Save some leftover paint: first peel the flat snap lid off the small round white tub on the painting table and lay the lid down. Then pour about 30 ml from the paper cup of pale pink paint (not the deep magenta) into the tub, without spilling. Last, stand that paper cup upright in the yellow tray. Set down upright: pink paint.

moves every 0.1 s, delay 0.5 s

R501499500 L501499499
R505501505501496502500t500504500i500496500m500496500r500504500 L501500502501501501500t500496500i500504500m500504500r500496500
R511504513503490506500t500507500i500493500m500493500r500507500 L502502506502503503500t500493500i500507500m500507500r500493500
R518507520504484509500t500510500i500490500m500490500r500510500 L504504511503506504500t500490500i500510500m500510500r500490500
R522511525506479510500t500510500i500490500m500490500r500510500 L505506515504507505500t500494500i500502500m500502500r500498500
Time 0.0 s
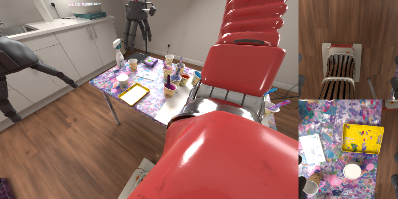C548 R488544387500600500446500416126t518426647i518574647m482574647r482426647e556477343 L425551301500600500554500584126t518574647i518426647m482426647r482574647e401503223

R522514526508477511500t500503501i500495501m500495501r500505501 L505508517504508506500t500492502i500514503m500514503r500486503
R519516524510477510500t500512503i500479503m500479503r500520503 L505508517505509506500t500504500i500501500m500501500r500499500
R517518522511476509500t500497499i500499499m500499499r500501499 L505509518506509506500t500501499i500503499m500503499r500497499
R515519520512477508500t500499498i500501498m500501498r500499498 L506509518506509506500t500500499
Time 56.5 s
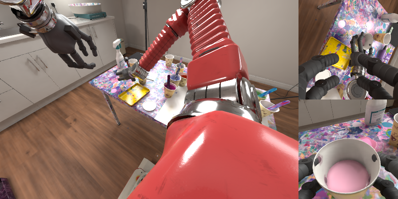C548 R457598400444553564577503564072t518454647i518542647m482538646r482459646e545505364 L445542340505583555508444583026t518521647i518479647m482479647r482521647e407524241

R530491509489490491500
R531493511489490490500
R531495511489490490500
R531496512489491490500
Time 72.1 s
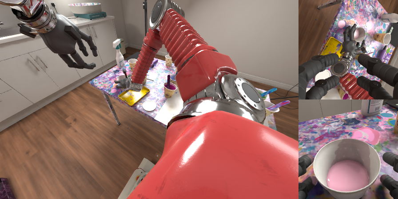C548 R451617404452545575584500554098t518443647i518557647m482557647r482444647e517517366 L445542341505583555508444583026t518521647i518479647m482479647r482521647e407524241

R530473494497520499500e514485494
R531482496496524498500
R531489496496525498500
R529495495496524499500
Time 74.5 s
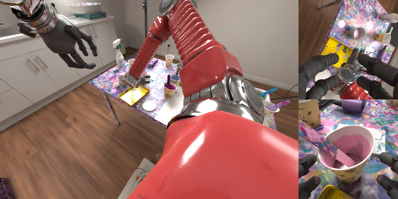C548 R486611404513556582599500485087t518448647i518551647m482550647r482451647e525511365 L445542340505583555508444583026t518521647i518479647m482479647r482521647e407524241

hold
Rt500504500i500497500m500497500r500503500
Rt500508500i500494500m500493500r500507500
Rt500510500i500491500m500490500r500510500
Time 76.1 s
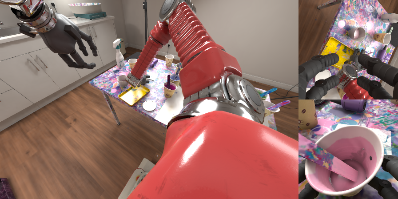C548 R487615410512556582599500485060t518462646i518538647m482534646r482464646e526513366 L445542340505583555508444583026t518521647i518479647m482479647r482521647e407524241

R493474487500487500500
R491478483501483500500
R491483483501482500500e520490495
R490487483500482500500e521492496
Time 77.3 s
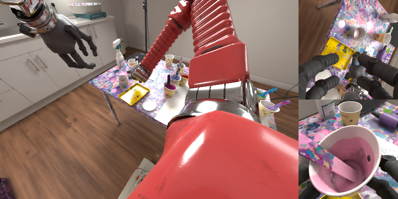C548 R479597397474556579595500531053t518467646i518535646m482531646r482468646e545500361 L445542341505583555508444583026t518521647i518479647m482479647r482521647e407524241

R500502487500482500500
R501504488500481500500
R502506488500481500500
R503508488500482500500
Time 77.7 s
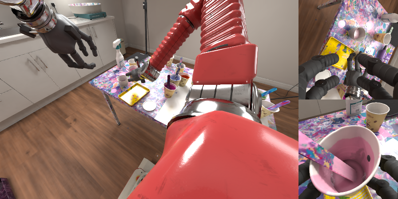C548 R475595391454556569583500556052t518467646i518535646m482531646r482468646e553497359 L445542341505583555508444583026t518521647i518479647m482479647r482521647e407524241

R503509488500482500500
R503513489500482500500
R503520491500484500500
R502524493500488500500
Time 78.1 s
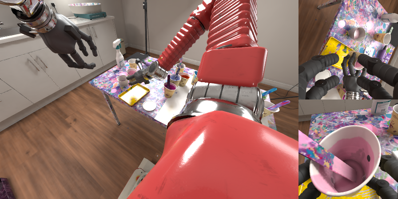C548 R475596384436556553564500577052t518467646i518535646m482531646r482468646e562498356 L445542341505583555508444583026t518521647i518479647m482479647r482521647e407524241

R501523495500493500500
R500518498
R501513499
R501508499500500500500
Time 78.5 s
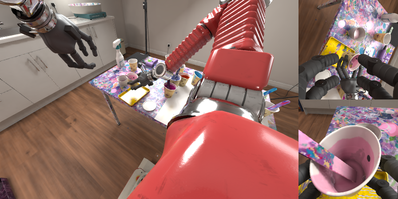C548 R475601379424556534540499592052t518467646i518535646m482531646r482468646e573505355 L445542341505583555508444583026t518521647i518479647m482479647r482521647e407524241

R501503500
hold
hold
hold
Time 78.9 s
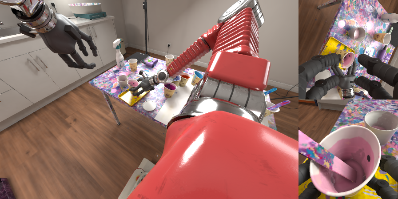C548 R475612376421556524529500596052t518467646i518535646m482531646r482468646e577517357 L445542340505583555508444583026t518521647i518479647m482479647r482521647e407524241

hold
hold
hold
Rm500485497r500516497 Lt500501500m500499500
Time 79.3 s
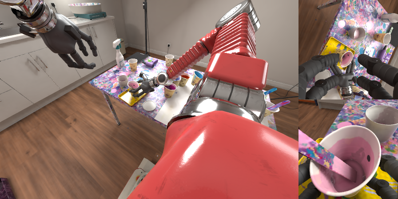C548 R475614376421556524529500596052t518467646i518535646m482531646r482468646e577520358 L445542341505583555508444583026t518521647i518479647m482479647r482521647e407524241

Rt500507499i500487498m500490498r500511498 Lt500504500i500496500m500496500r500504500
Rt500495500i500500501m500504500r500497500 Lt500508500i500493500m500492500r500507500
Rt500485501i500513501m500517501r500484501 Lt500510500i500490500m500490500r500510500
Rt500483500i500516499m500520500r500481500 Lt500511500i500489500m500488500r500511500
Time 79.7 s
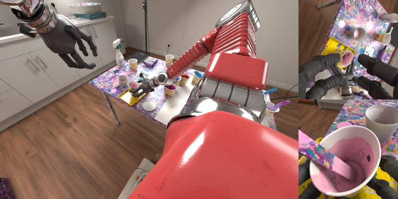C548 R476614376421556524529500596052t518467646i518535646m482531646r482468646e577520358 L445542341505583555508444583026t518521647i518479647m482479647r482521647e407524241

Rt500486500i500515499m500517500r500483500 Lt500511500i500488500m500488500r500512500
Rt500494500i500508499m500508500r500492500 Lt500511500i500488500m500488500r500512500
Ri500502500r500498500 Lt500508500i500491500r500509500
hold
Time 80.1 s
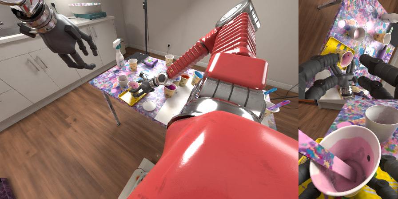C548 R476614377421556524529500596054t518466646i518535647m482531646r482467646e577520358 L445542341505583555508444583033t518524647i518476647m482476647r482524647e407524241

hold
hold
R509496497 Lm500499500
R522491493
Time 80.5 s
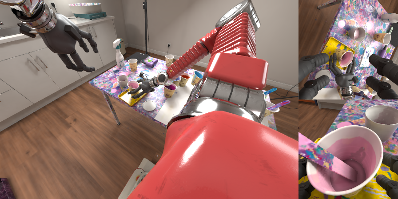C548 R476614377421556524529500596086t518449647i518551647m482551647r482449647e577519358 L445542341505583555508444583060t518538647i518463647m482462647r482537647e407524241

R534483489
R541477487
R542472487
R538470488
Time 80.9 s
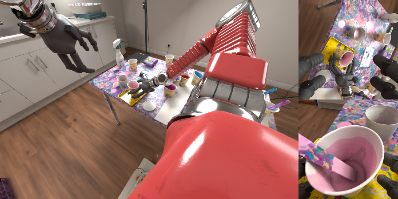C548 R476614377421556524529500596087t518448647i518551647m482551647r482449647e577520358 L445542341505583555508444583069t518542647i518458647m482458647r482542647e407524241

R532472489
R524477491
R514485495
R505494499
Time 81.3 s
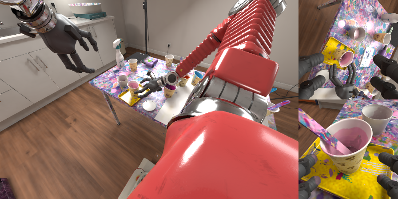C548 R487609373421556524529499596087t518448647i518551647m482551647r482449647e582507351 L445542341505583555508444583069t518543647i518458647m482457647r482542647e407524241

hold
hold
hold
hold
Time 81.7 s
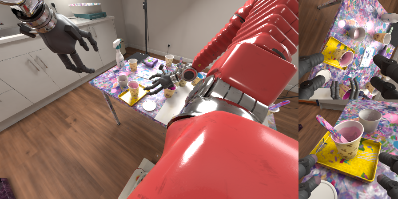C548 R503596368421556524529499596087t518448647i518551647m482551647r482449647e585490338 L445542341505583555508444583069t518543647i518458647m482457647r482542647e407524241

hold
hold
hold
hold
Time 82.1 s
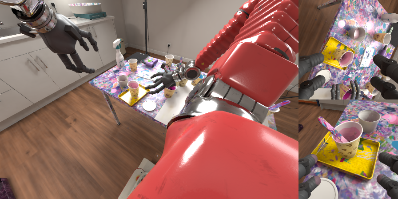C548 R504595368421556524529500596087t518448647i518551647m482551647r482449647e584489337 L445542341505583555508444583069t518543647i518458647m482457647r482542647e407524241

hold
hold
hold
hold
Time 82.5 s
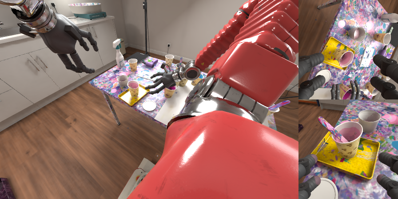C548 R504595368421556524529500596087t518448647i518551647m482551647r482449647e584489337 L445542341505583555508444583069t518543647i518458647m482457647r482542647e407524241

hold
hold
hold
hold
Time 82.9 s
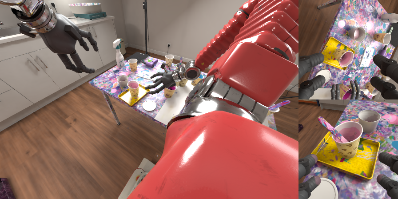C548 R504595368421556524529500596087t518448647i518551647m482551647r482449647e584489337 L445542341505583555508444583069t518543647i518458647m482457647r482542647e407524241

hold
hold
hold
hold
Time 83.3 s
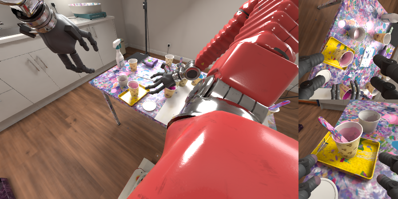C548 R504595368421556524529500596087t518448647i518551647m482551647r482449647e584489337 L445542341505583555508444583069t518543647i518458647m482457647r482542647e407524241

done
